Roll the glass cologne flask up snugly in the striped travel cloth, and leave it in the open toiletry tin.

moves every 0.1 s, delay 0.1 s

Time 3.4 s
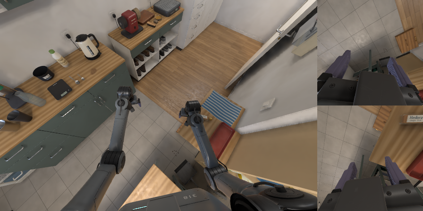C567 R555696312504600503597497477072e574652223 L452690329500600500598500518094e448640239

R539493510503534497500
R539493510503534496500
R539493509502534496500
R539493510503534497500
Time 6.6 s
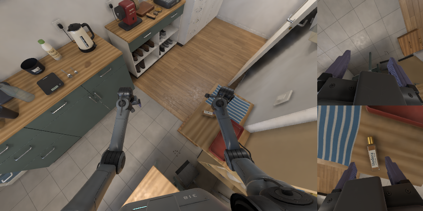C567 R608688325520598494472500404072e596643242 L452691329500600500598500518094e448640238

R501520500e500520500 L500520500e500520500
R500519500e501520500 L500519500e500520500
R499520500e501520500 L500519500e500520500
R500520500e500520500 L500520500e500520500
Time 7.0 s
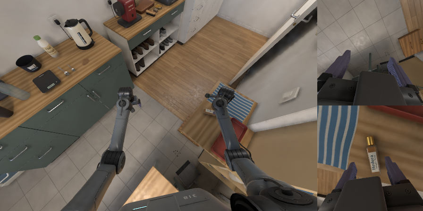C567 R608688325520598494472500404072e596643242 L452691329500600500598500519094e448640238

R500519500e500520500 L500520500e500520500
R500517500e502520500 L500517500e500520500
R500513500e503517501 L500512500e500519500
R500506500e502510501 L500506500e500511500
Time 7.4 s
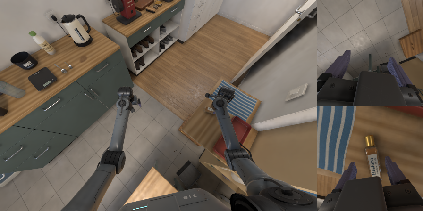C567 R608687325520598494472500404072e597643242 L452690329500600500598500519094e448640238

hold
hold
hold
L500501500
hold
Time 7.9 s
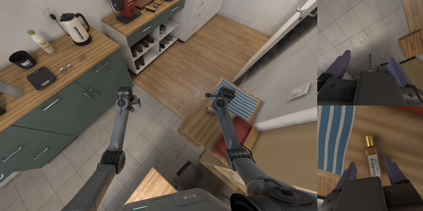C567 R608686325520598494472500404072e597643242 L452690329500600500598500518094e448640239

R497501499
R490500496
R489503495
R495507498
